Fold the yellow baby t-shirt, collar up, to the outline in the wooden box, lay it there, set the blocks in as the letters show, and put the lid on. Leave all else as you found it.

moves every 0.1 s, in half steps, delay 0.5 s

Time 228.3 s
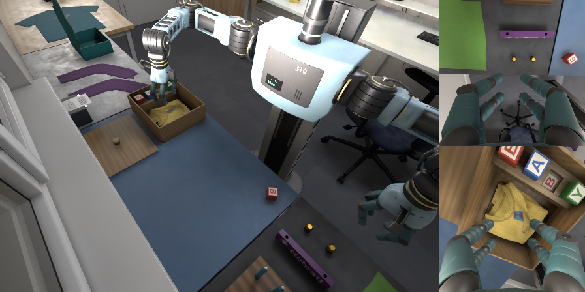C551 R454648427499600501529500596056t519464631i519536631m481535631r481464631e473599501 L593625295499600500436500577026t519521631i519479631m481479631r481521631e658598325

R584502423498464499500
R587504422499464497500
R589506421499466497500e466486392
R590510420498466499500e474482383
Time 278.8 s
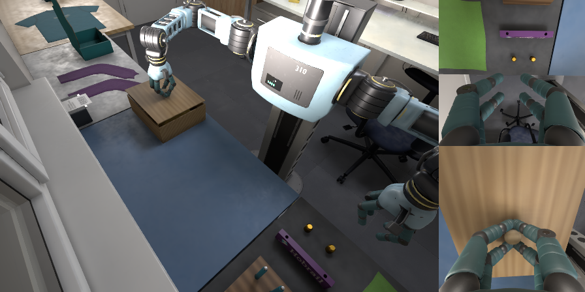C551 R449649436500600501576499565000t519497630i519506631m481507629r481497629e478601507 L593625295499600500436500577026t519521631i519479631m481479631r481521631e658598325

hold
hold
hold
hold
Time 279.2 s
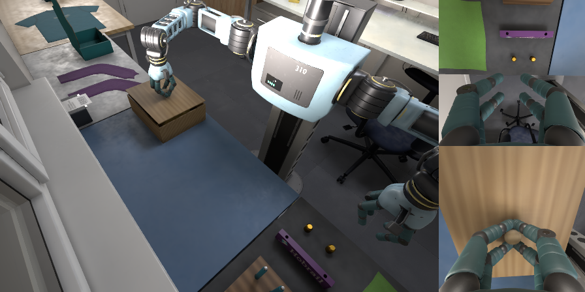C551 R449650437500600501576499565000t519497630i519506631m481507629r481497629e478601507 L593625295499600500436500577026t519521631i519479631m481479631r481521631e658598325

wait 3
R502500501
hold
R502502501
hold
R503502499501500498500
R501502498
R501504498502502497500
R500504500
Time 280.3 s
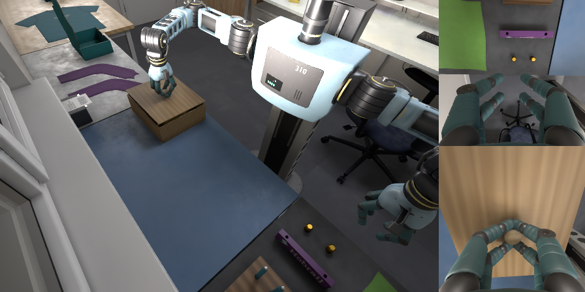C551 R449650437500600501576499565000t519497630i519506631m481507629r481497629e478601507 L593625295499600500436500577026t519521631i519479631m481479631r481521631e658598325

R502504501
R502504501
R502504501
R502504501
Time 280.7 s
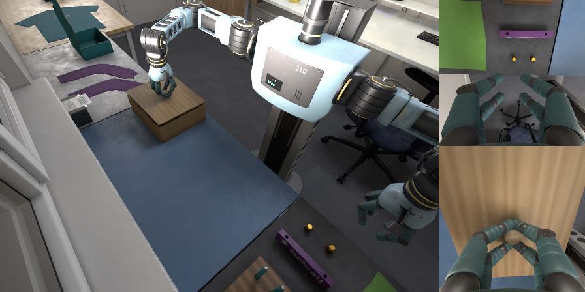C551 R449651436501600501576498564000t519497630i519506631m481507629r481497629e478601506 L593625295499600500436500577026t519521631i519479631m481479631r481521631e658598325

R502504501
R502504501
R502504501
R502504501
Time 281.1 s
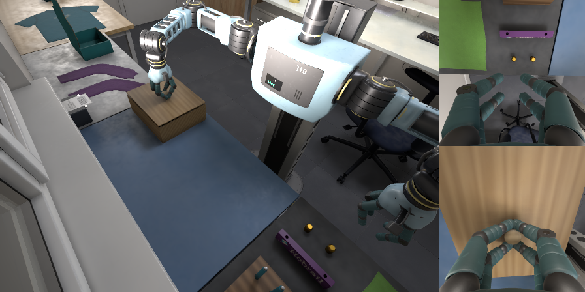C551 R449652436502600502577497564000t519497630i519506631m481507629r481497629e477601506 L593625295499600500436500577026t519521631i519479631m481479631r481521631e658598325

R502504501
R502504501
hold
R502502501
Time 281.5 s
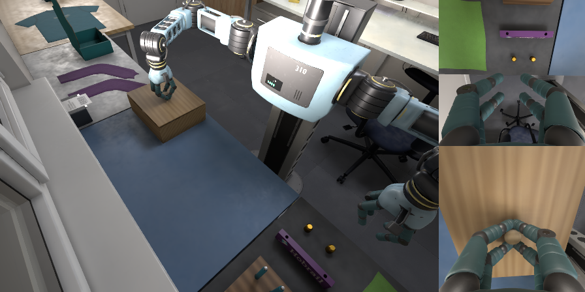C551 R449653436502600502577497564000t519497630i519506631m481507629r481497629e478601506 L593625295499600500436500577026t519521631i519479631m481479631r481521631e658598325

hold
hold
Rt499519488i500468477m500471480r500529479
Rt499489504i500499500m500501502r500497502
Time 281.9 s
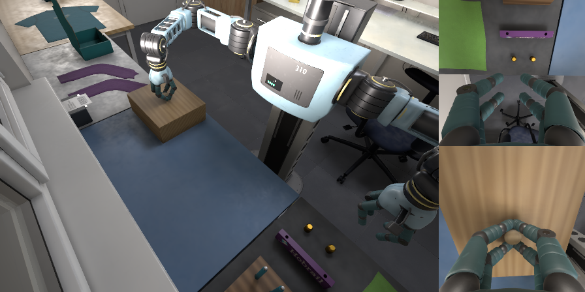C551 R450654436502600502577497564000t519497630i519506631m481507629r481497629e478601506 L593625295499600500436500577026t519521631i519479631m481479631r481521631e658598325

Rt500451505i500543505m500543506r500453506
Rt500440501i500557501m500558501r500441502
Rt500439496i500558496m500553498r500437496
Rt500457489i500533494r500448488
Rt500488496i500514496r500461485
R499502502501500498500t500502501i500503499r500476488
Rt500507503r500499500
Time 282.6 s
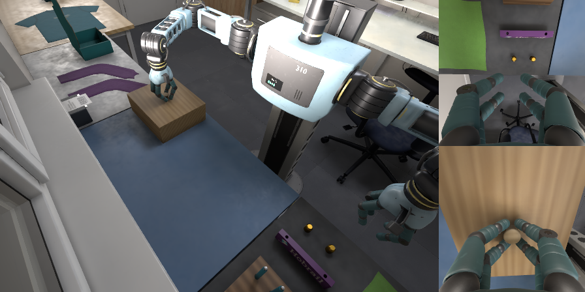C551 R450652436501600502577498564054t519464636i519534637m481536636r481472636e478600506 L594625295499600500436500577026t519521631i519479631m481479631r481521631e658598325

R503496502t500506502r500513507
Rt500504502r500517508
Rt500504501r500512505
Rt500503501
